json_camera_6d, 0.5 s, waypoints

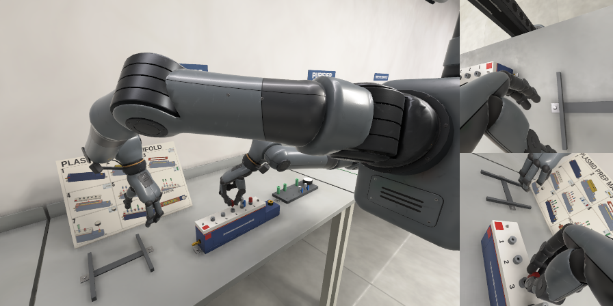R 9 162 693, 2 95 31, -99 -3 16, 3, tips 17 36 123, 24 56 124, 6 56 124, -14 43 56. L -275 183 629, -36 80 48, -85 -49 17, 72, tips 17 -2 124, 28 -91 125, 6 -91 125, -13 -41 67. Base. Camera 491, -2 -95 -30
{"right": {"position": [0.009, 0.162, 0.693], "rotation": [-0.160, 0.309, -0.937, -0.987, -0.034, 0.157], "gripper": 0.003, "thumb": [0.017, 0.036, 0.123], "index": [0.024, 0.056, 0.124], "middle": [0.006, 0.056, 0.124], "ring": [-0.014, 0.043, 0.056]}, "left": {"position": [-0.275, 0.183, 0.629], "rotation": [-0.372, 0.349, -0.860, -0.854, -0.491, 0.170], "gripper": 0.072, "thumb": [0.017, -0.002, 0.124], "index": [0.028, -0.091, 0.125], "middle": [0.006, -0.091, 0.125], "ring": [-0.013, -0.041, 0.067]}, "base": [0.000, 0.000, 0.000]}

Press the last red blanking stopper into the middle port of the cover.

{"right": {"position": [0.010, 0.174, 0.696], "rotation": [-0.159, 0.310, -0.937, -0.987, -0.034, 0.157], "gripper": 0.000, "thumb": [0.018, 0.047, 0.120], "index": [0.024, 0.049, 0.122], "middle": [0.006, 0.050, 0.121], "ring": [-0.013, 0.042, 0.057]}, "left": {"position": [-0.275, 0.183, 0.629], "rotation": [-0.372, 0.349, -0.860, -0.854, -0.491, 0.170], "gripper": 0.072, "thumb": [0.017, -0.002, 0.124], "index": [0.028, -0.091, 0.125], "middle": [0.006, -0.091, 0.125], "ring": [-0.013, -0.041, 0.067]}, "base": [0.000, 0.000, 0.000]}
